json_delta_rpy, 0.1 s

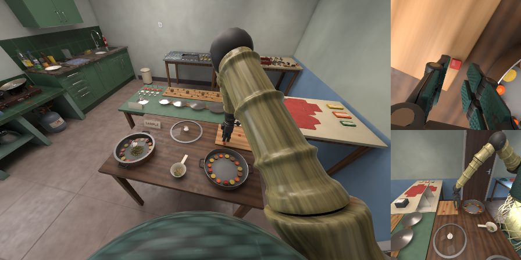R 784 -260 87, -1 -1 -100, -99 11 1, 30. Camera 132 -4 802, 72 -3 -69, -4 -100 0

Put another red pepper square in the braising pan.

{"arm": {"position": {"x": 0.3, "y": 0.1, "z": -4.1}, "rotation": {"roll": 0.0, "pitch": 0.0, "yaw": -0.3}}}
